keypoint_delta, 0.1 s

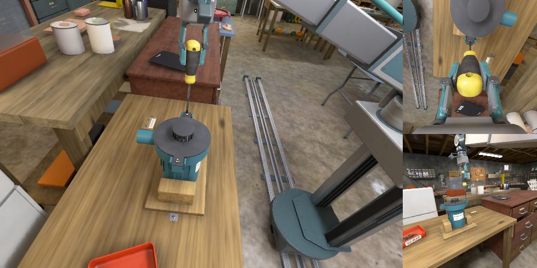R -2 205 496, -1 100 0, -98 -1 -21, 34. Base. Camera 607, 8 69 72, 99 -11 0

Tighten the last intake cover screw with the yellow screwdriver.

R497503498468500482537500522
